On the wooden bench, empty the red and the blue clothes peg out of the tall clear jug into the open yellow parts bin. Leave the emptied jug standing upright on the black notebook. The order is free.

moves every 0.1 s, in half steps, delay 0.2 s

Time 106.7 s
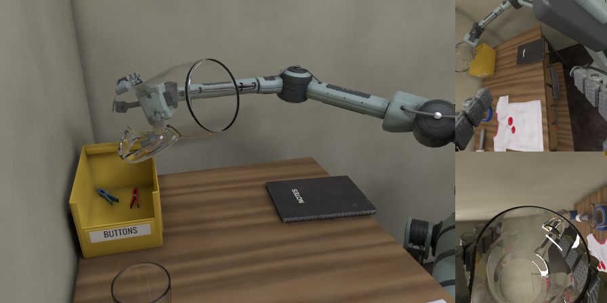C526 R464562404494490401528595489095e546572498 L636520362446563556584541535116e722548315

R564500504518486534500
R566500507518486534500
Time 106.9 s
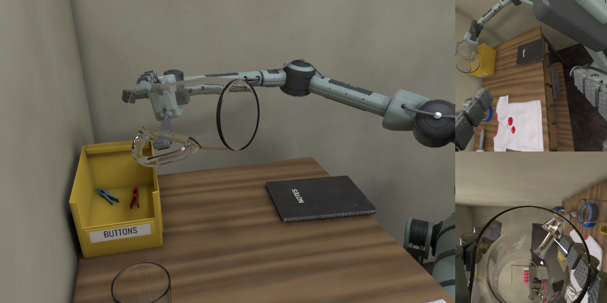C526 R470562404499496400517598496095e547571499 L636520362446563556584541535116e722548315

R568502507518484534500
R568502509518484534500
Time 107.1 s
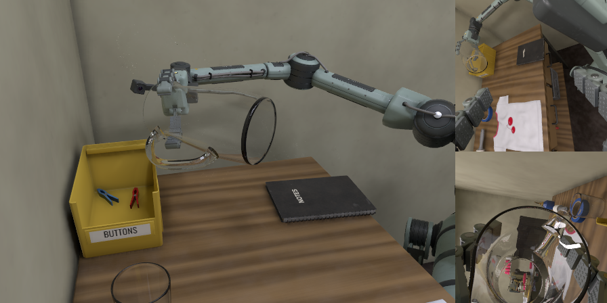C526 R479563405505506400498600506095e552564503 L636520362446563556584541535116e722548315

R569504513518484534500
R570504516516482536500
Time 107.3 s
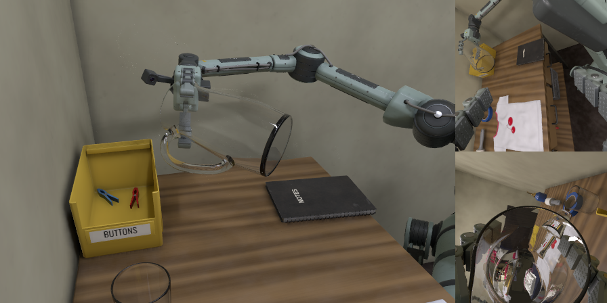C526 R484564405509513401486598512095e554562504 L636520362446563556584541535116e722548315

R572502516516482534500
R574502516514482533500
